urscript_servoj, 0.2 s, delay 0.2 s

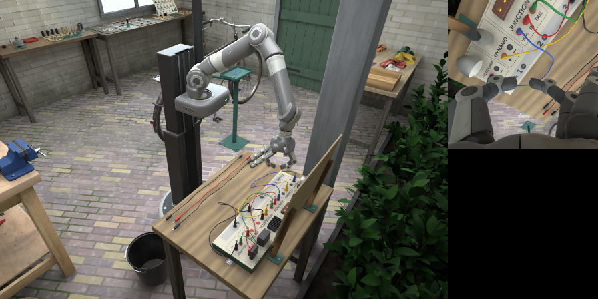R joints -22 49 -42 100 21 51 103, 611 -129 149, -1 -13 -99, -88 -47 7, 21, tips 0 -23 158, 30 125 157, 0 21 160, -30 125 157. Torso joints 890. Base. Camera 973 -1177 1039, -43 68 -59, 84 54 1
servoj([-0.3844, 0.8612, -0.7398, 1.7538, 0.3743, 0.8827, 1.8043])
rq_move(220)
set_thumb([0.000, -0.023, 0.158])
set_index([0.030, 0.125, 0.157])
set_middle([0.000, 0.021, 0.160])
set_ring([-0.030, 0.125, 0.157])
set_torso([0.890])
set_base([0.000, 0.000, 0.0000])

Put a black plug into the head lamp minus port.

servoj([-0.2958, 0.8528, -0.7975, 1.8857, 0.4102, 0.7080, 1.8032])
rq_move(219)
set_thumb([0.000, -0.024, 0.158])
set_middle([0.000, 0.022, 0.160])
set_base([0.000, 0.000, 0.0002])
